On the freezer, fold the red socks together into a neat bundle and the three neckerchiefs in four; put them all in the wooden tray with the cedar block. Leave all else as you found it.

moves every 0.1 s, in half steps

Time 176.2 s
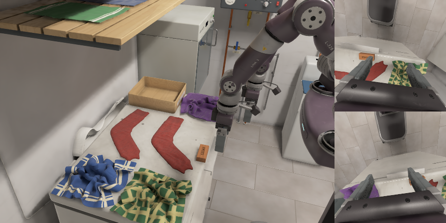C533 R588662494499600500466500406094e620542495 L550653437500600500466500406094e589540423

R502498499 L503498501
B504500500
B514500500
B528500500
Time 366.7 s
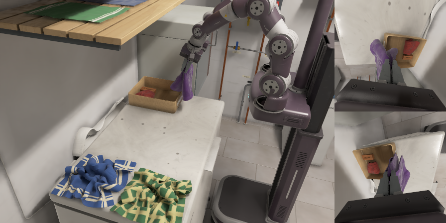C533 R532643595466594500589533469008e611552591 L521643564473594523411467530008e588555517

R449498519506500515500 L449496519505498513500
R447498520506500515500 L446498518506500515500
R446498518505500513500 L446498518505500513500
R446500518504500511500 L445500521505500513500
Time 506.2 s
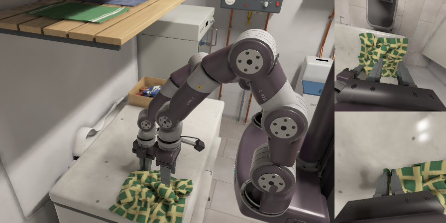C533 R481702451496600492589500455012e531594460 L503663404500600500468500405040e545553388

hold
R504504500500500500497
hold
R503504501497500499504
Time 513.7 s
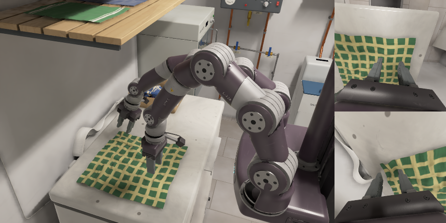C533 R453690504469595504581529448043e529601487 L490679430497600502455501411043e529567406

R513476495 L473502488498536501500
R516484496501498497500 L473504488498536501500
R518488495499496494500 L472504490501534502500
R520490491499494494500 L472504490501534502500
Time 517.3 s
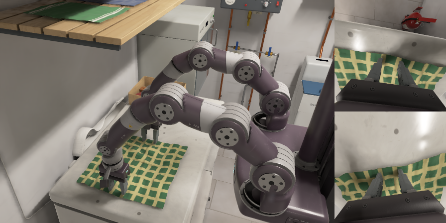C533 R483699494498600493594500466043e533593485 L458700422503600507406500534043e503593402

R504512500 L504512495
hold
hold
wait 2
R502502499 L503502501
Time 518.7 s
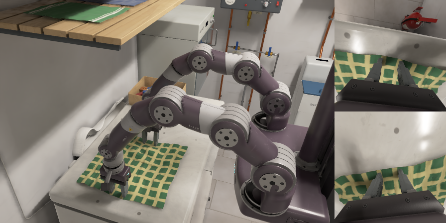C533 R484702494497600494594501466043e532595485 L458702421502600507406500534043e503595402

hold
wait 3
R502506499499500498496 L503506501500500500497
hold
hold
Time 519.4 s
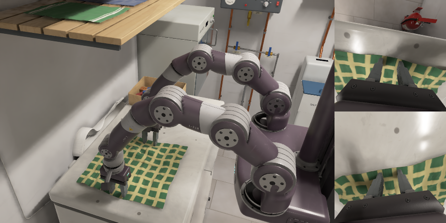C533 R483702494498600494594500466039e532595485 L458702422502600506406499534040e503595402

L502504499
R504504498500500500497 L503504501502500499496
hold
L504506498
R504506500
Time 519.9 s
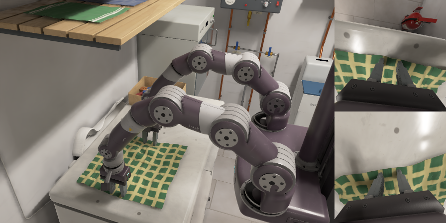C533 R483702494497600494594501466036e532595485 L458702422502600507406499534036e503595402

hold
hold
L504504500499500498500
hold
L504506498
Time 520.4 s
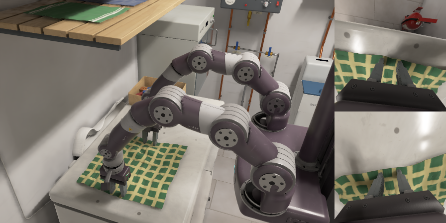C533 R483702494497600494594501466036e532595485 L458702422502600506406500534036e503595402

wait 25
L504506500
hold
hold
hold
hold
hold
hold
hold
hold
hold
hold
hold
hold
hold
hold
R504508498
R504506498499500498496 L504506500500500500496
hold
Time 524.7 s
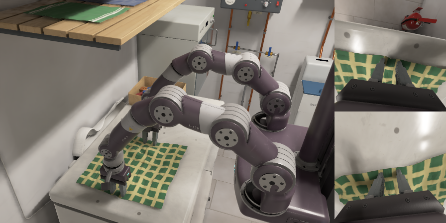C533 R483702494497600494594500466033e532595485 L458702422502600506406499533032e503595402

hold
hold
R504506500498498501496 L502506499501500497497
hold
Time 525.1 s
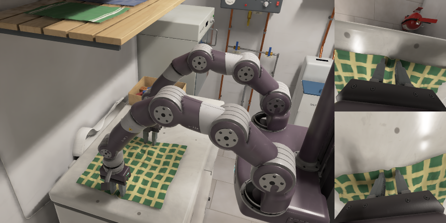C533 R483702494497600494594501466029e532595485 L458702422502600506406500533029e503595402

R504506498499500498500
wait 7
L504504498
hold
L504506500500500500500
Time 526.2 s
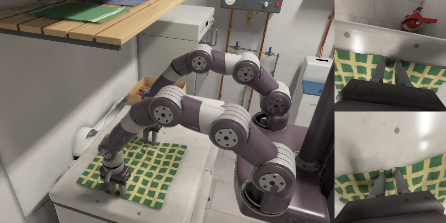C533 R483702494497600494594500466029e532595485 L458702422502600506406500533029e503595402

hold
hold
hold
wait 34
R504506498500500500496 L504506498502500499496
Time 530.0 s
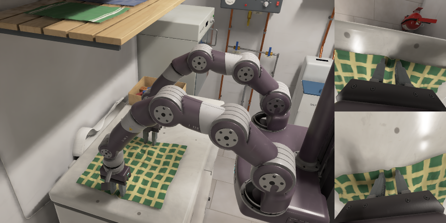C533 R483702494497600494594501466029e532595485 L458702422502600506406499533029e503595402

hold
hold
hold
R504506500497500499496 L503506501499500498496
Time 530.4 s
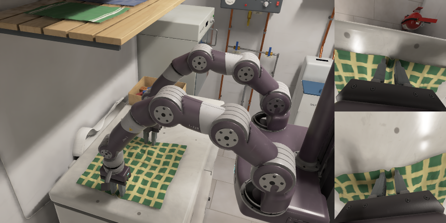C533 R483702494497600494594501466022e532595485 L458702421502600507406500533022e503595402

hold
R502506499500500500496 L503506501500502500497
hold
L504506498500500500497
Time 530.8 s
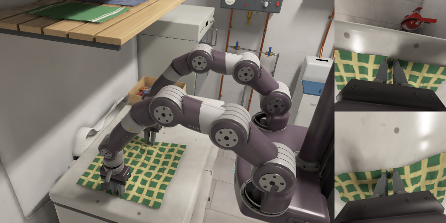C533 R483702494497600494594501466018e532595485 L458702422502600506406499534016e503595402

hold
R504506498499500498496 L504506500501500497497
hold
R504506500500500500496 L502506499500500500497
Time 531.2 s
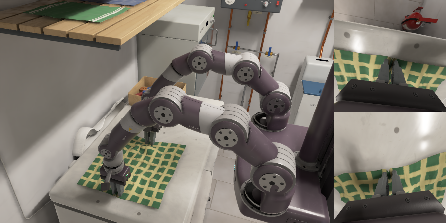C533 R483702494497600494594501466011e532595485 L458702422502600506406500534010e503595402

hold
R504506500499498498497 L504506500502500499497
hold
R502506499500500500497 L504506498499500498497
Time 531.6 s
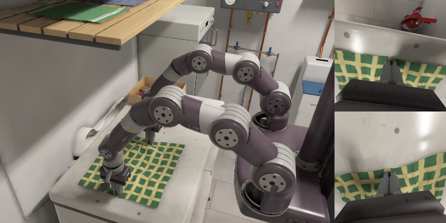C533 R483702494497600494594500466002e532595485 L458702422502600507406499533003e503595402

hold
L504506500
hold
hold
hold
hold
hold
hold
hold
hold
hold
hold
hold
hold
hold
hold
hold
hold
hold
hold
hold
L504508500
hold
L504506500
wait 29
R504496498497500499500 L504496500
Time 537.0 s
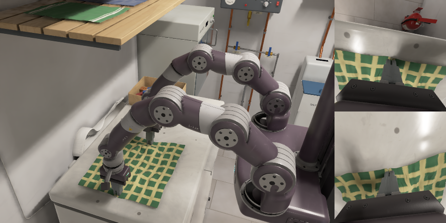C533 R483702494497600494594501466002e532595485 L458702422502600506406500533003e503595402

R504484498 L504486500502500499500
R502474499 L503474501
R504468498499500503500 L504468500501502502500
R506466499500500504500 L506466499502502504500
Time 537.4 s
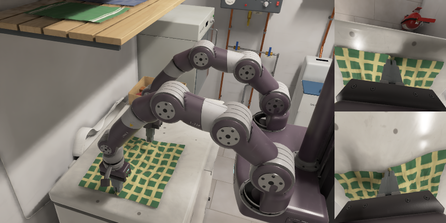C533 R484697493496600493594501466002e534591485 L458697422502600507406499534003e504591402

R504466500503500505500 L504468498503500505500
R504472498502500504500 L504472498503500505500
R504478498500500504500 L504476498502500504500
R502486499 L502486499
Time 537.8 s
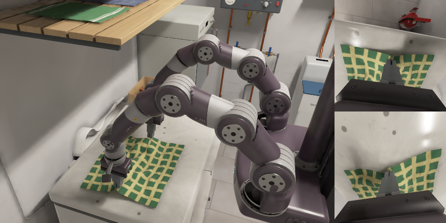C533 R484691493493600494594505466002e537586484 L459691421498600509406495534003e507586400

hold
hold
L502498499
hold
hold
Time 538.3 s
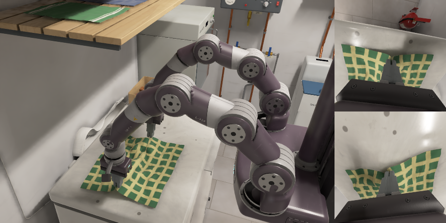C533 R484691493493600494594505466002e537585484 L459691421498600509406496534003e507585400

hold
R503506501501500497500 L501504502
R501512502 L500508500497500499500
R501514502500500496500 L500510500496500497500
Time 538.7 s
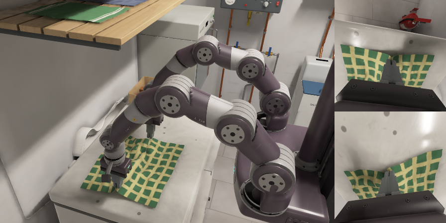C533 R484693493495600494594503466002e536587484 L458692421499600508406497534003e507586401

R504516503 L500510500498500496500
R501514502498500496500 L500510500
R501512502 L500510500499500498500
R503508501501500497500
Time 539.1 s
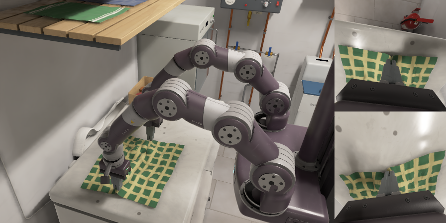C533 R484696494497600494594500466002e535590485 L458695422501600507406499534003e505589401

hold
R502498499
hold
R502498499500500500513
